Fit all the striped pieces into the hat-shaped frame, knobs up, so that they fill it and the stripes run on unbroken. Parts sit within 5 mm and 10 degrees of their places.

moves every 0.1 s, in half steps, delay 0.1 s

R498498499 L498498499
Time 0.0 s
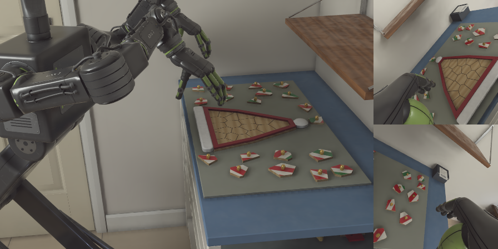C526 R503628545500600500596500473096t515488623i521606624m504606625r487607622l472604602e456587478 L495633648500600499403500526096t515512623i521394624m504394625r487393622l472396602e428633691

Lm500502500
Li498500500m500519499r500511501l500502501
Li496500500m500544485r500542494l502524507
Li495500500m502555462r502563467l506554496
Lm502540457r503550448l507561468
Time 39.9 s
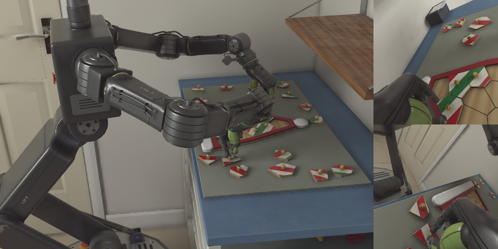C526 R524680563500600501443500582000t516538622i517550623m506543572r490540564l479539558e493619489 L555673629500600500418500558013t516473624i515433625m506456570r490460562l478460556e474636687

R494464527500518500500t501507498i501493497m500500497r500500497e505482503 L470498580500442500500m500500502r500500502l500500502
R493482548500532500500t500499502i500502502m500500504r500500504l500500503 L471498581500442500500m500500502r500500502
R494492539500526500500 L482498550500462500500m500500502r500500502
R496498517t500501501i500500501 L494498517m500500502l501501501
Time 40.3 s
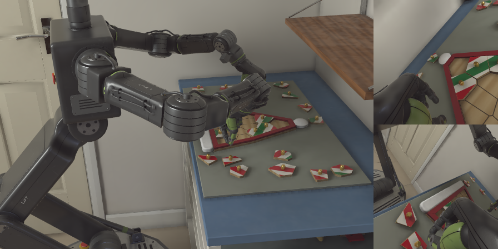C526 R523673569500600500455500589000t515539623i517550624m507543570r491540562l479539556e494615489 L550673646500600499402501521012t515473624i515434625m506457572r490460565l478460558e465638698

R499500502500502500500t500504500 Lm500500502
Rt500505500
Rt500505499i500496499m500500499
Ri501495498m500500497r500500497l500500498
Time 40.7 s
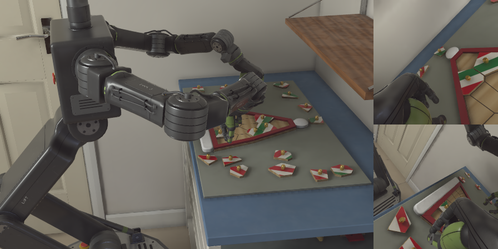C526 R523673571500600500459500591000t515540625i517552625m506543574r490540566l479539559e494615489 L549673648500600499401500515012t515473624i515434625m506457574r490460566l479461559e465638699

Ri501495498r500500498 L497498505
R498498499500496500500t501499499i500501500m500500499l500500499 L500498514500498500500
R499498497500490500500t500492500i498510501m500500502r500500501l500500501 L504496531500494500500
R499498494500480500500t500488500i498514500r500500502l500500502 L509496556500488500500
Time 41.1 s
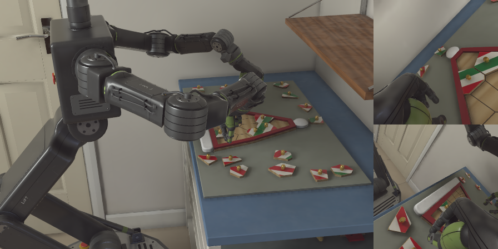C526 R523673570500600500458500591000t515540624i517552625m506543572r491540564l479539558e494615489 L549673649500600500401500515012t515473624i515434625m506457574r490460566l479461559e464638699

R498498492500472500500 L513498580500484500500
R499498490500466500500 L515498598500480500500
R499498487500464500500 L518498609500478500500
R500498486498462499500 L518498612499478497500
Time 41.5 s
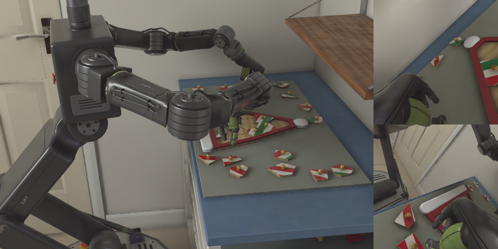C526 R523673569500600501442499581011t515528624i515565625m507543574r491540566l479539559e496616492 L552673664500600500400500503012t515473624i515434625m506457574r490460566l479461559e461637703

R500498486498462499500 L517498611501478498500
R499496487500462500500 L517498611500478500500e494482513
R499496487500464500500 L517496606500480500500
R499498487500468500500e514496519 L516496596501482498500
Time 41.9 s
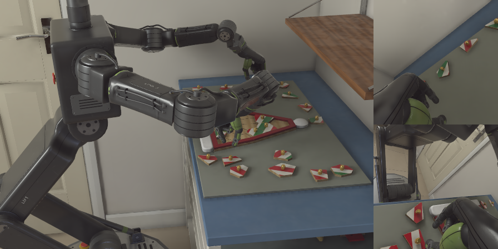C526 R523673566500600500421500561012t515528624i515565625m507543574r491540566l479539559e499617496 L557673688500600499401500487012t515473624i515434625m506457574r490460566l479461559e459634707

R499500490500474500500e514496519 L513500580501484498500
R500506493500480500500e510498514 L507506555501488498500
R498512496498488499500 L504512531
R497510498 L501514513500498500500
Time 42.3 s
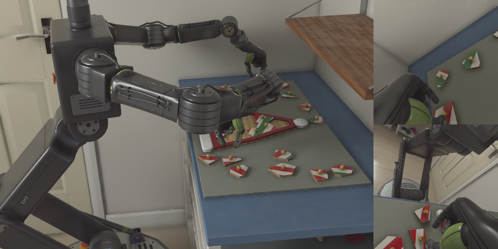C526 R524673564500600501411499546012t515528624i515565625m507543574r491540566l479539559e502616499 L560673705500600499403500476012t515473624i515434625m506457574r490460566l479461559e459632707

R497508498 L498516503
R498504499500500500500
hold
hold
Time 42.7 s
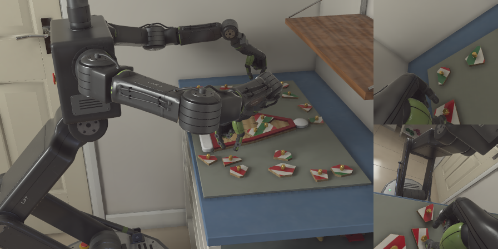C526 R523675563500600500409500542012t515528624i515565625m507543574r491540566l479539559e502617499 L560677708500600499403500475012t515473624i515434625m506457574r490460566l479461559e460633706

L498498499
hold
R498498499
L499498497
hold
R498498499
hold
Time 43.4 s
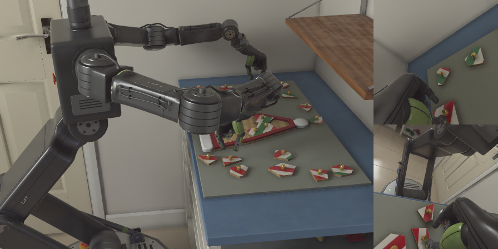C526 R523675563500600500409500542012t515528624i515565625m507543574r491540566l479539559e502617499 L561677707501600499403500475012t515473624i515434625m506457574r490460566l479461559e460633706

hold
R498500499
R498504499
R501506498
R501508498
R501508498
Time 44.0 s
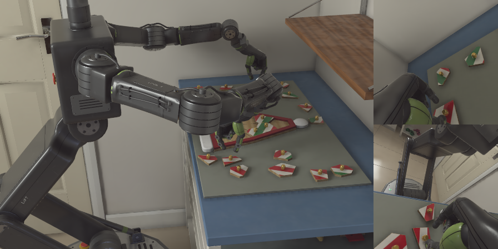C526 R524676563500600500409500542012t515528624i515565625m507543574r491540566l479539559e502617499 L561677707501600499403500475012t515473624i515434625m506457574r490460566l479461559e460633706

R500508500
R500508500
R498508499
R497508501
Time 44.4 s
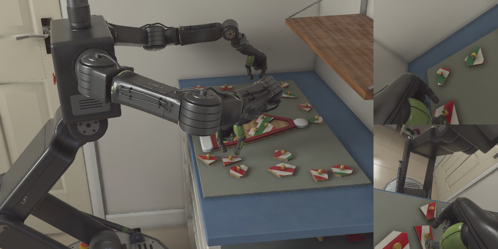C526 R524679563500600500409500542012t515528624i515565625m507543574r491540566l479539559e502618500 L561677707501600499403500475012t515473624i515434625m506457574r490460566l479461559e460633706

R497508501
R497508501
R498508499
R498506499
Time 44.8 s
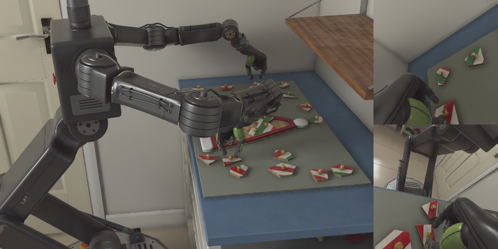C526 R524681563500600500409500542012t515528624i515565625m507543574r491540566l479539559e502619500 L561677707501600499403500475012t515473624i515434625m506457574r490460566l479461559e460633706

R498504499
R497504501
R497504501
R497504501
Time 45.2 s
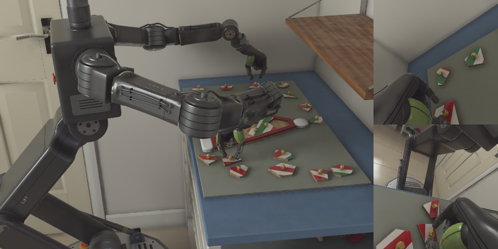C526 R524682563500600500409500542012t515528624i515565625m507543574r491540566l479539559e502620500 L561677707501600499403500475012t515473624i515434625m506457574r490460566l479461559e460633706

R498502499
R498502499
R498504499
hold
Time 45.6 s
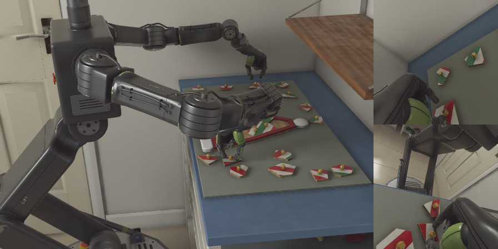C526 R524683563500600500409500542012t515528624i515565625m507543574r491540566l479539559e502620500 L561677707501600499403500475012t515473624i515434625m506457574r490460566l479461559e460633706

R498498499
hold
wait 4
R499498502t500506500i500496500
R499496502
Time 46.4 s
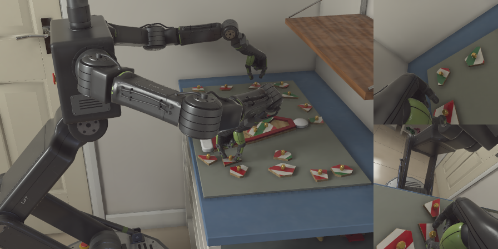C526 R524684563500600500409500542012t515528624i515565625m507543574r491540566l479539559e502621500 L561677707501600499403500475012t515473624i515434625m506457574r490460566l479461559e460633706

Ri500495500
Rt500505500i501495500
Rt500504500i501495500
Rt500505500i501495500
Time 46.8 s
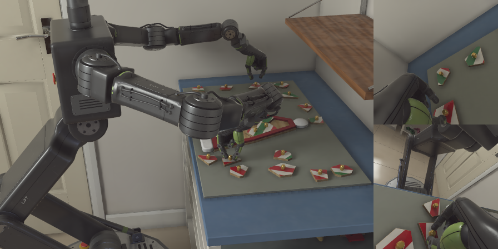C526 R524683563500600500409500542002t515534625i516560626m507543574r491540566l479539559e502621500 L561677707501600499403500475012t515473624i515434625m506457574r490460566l479461559e460633706

Rt500504498i500496498
Rt501510496i501491496m500500497r500500497l500500498
Rt501514494i502486494l501500497
R499494502i502487495m500500497r500500497
R497470501m500500497r500500497l501501497
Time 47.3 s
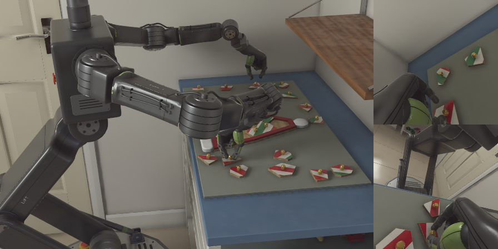C526 R524683563500600500409500542000t515536624i516558625m507544572r491540564l479539558e502621500 L561677707501600499403500475012t515473624i515434625m506457574r490460566l479461559e460633706

R499446502500502500500m500500497
R498448511500508500500t502512496m500500497r500500497l500500498
R495464526500518500500m500500497r499500497l500500498
R493482548500534500500
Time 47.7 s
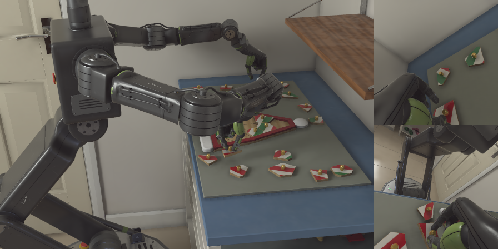C526 R524676563500600500410500544000t515536624i516558625m507544569r491540561l479540555e502618500 L561677707501600499403500475012t515473624i515434625m506457574r490460566l479461559e460633706

R491492570500550500500m500500497r500501498l500501498
R487498590500562500500e509498513
R486500603500572500500m500500497r500501498l500501498e509496513
R486498607501576498500e513494520
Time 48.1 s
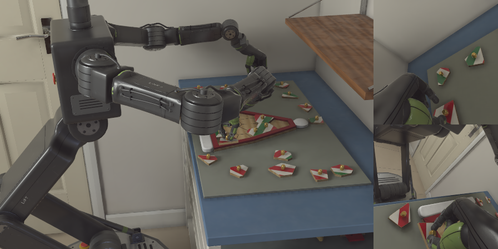C526 R523673578500600499431500572000t515536624i516558625m507544565r490541558l479541552e503618501 L561677707500600499403500475012t515473624i515434625m506457574r490460566l479461559e460633706

R486498607503574499500e518490528
R485498600503570499500m500501499r499502499e523484538
R487498594501566498500
R487498590501564498500
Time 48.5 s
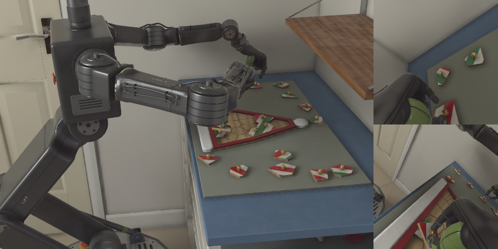C526 R520673600500600499477501597000t515536624i516558625m507544563r490541556l478541551e507615507 L561677707501600499403500475012t515473624i515434625m506457574r490460566l479461559e460634706

R488496585501560498500e527494565 Le502498497
R488498585501560498500e524530573
R488500592501566498500e523552593
R487498601501572498500e522542614
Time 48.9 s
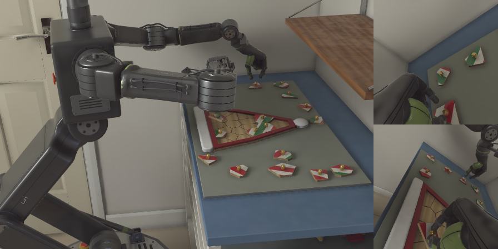C526 R518673619500600499522501598000t515536624i516558625m507545563r490543556l478541551e512615520 L561677707501600499403500475012t515473624i515434625m506457574r490460566l479461559e460634706

R489496598501570498500e514526626
R489498583501560498500e504516619
R492506557501542498500e497512589
R496512533501526498500
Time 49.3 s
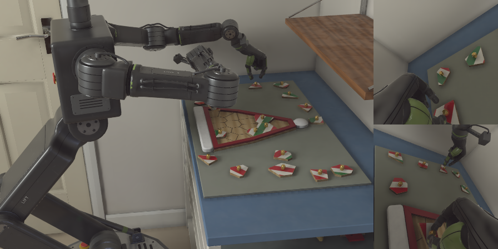C526 R516673639499600500565501576000t515536624i516558625m507545563r490543556l478541551e515621545 L561677708501600499403500475012t515473624i515434625m506457574r490460566l479461559e460633706

R497520512501514498500
R499526502
R499518497
hold
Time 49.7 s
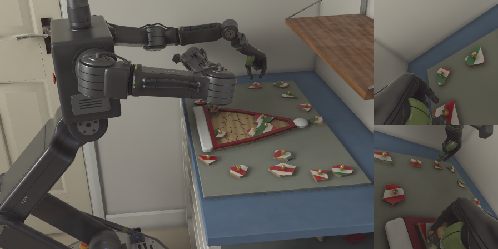C526 R515677644500600500574500567000t515536624i516558625m507545563r490543556l478541551e514624552 L561677707501600499403500475012t515473624i515434625m506457574r490460566l479461559e460634706

hold
hold
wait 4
R499498494 L498500499
R500502493500504500500 L498504499
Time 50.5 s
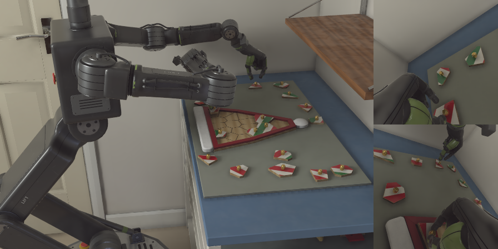C526 R515679644500600500574500567000t515536624i516558625m507545563r490543556l478541551e514625552 L561677708501600499403500475012t515473624i515434625m506457574r490460566l479461559e460634706

R499504494 L498508496
R498504496500502500500 L498508496
R498504496 L498508496
R498504496 L498510499
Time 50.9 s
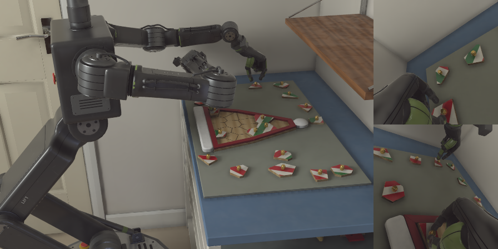C526 R516680643500600500576500565000t515536624i516558625m507545563r490543556l478541551e514626552 L561679707501600499403500475012t515473624i515434625m506457574r490460566l479461559e460634706

R498504499 L498510499
R497504501 L498508499
R496504502 L499508497
L498506496
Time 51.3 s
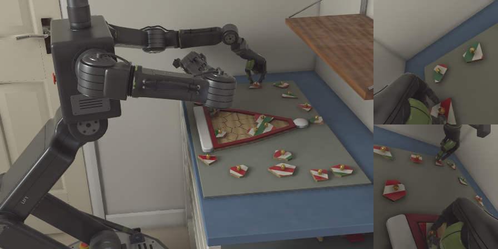C526 R515681644500600500576500565000t515536624i516558625m507545563r490543556l478541551e514627552 L561682708501600499403500475012t515473624i515434625m506457574r490460566l479461559e460636705

R498500499 L497504498
L498500499
hold
hold
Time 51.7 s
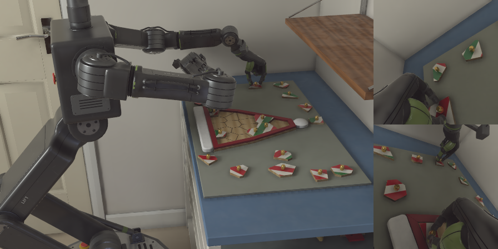C526 R515682644500600500576500565000t515536624i516558625m507545563r490543556l478541551e514627553 L561683707501600499403500475012t515473624i515434625m506457574r490460566l479461559e460636705

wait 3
L498494496
hold
hold
Ri502488496 L498498499t500499500
Rt501506498i501494498 Lt500495500i500505500
R499500497t500499500i500501500
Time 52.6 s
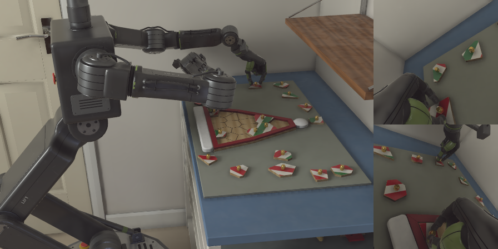C526 R515682644500600500576500565000t515536624i516558625m507545563r490543556l478541551e514627553 L561683707501600499403500475012t515473624i515434625m506457574r490460566l479461559e460636705

Rt500498500i500502500 Lt500495500i500505500
R498496496t500496500i500504500 Lt500496500i500505500
R497476498t500496500i499504500 Lt500496500i500505500
R499456497m500500501r500500501l500500501 Lt500496500i501505500
